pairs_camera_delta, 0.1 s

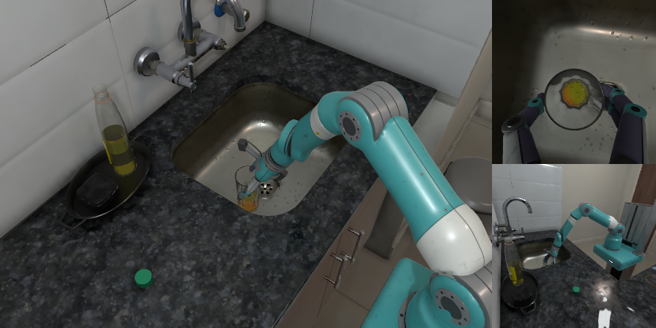R 8 45 1154, -44 41 80, 41 -70 59, 72, tips 0 -44 122, 10 42 123, -10 42 123. Camera 1685, -1 -64 -77

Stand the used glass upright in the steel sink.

position x=+0 y=-1 z=-1 grip=+3 thumb thumb_x=+0 thumb_y=-2 thumb_z=+0 index index_x=+0 index_y=+3 index_z=+0 middle middle_x=+0 middle_y=+3 middle_z=+0
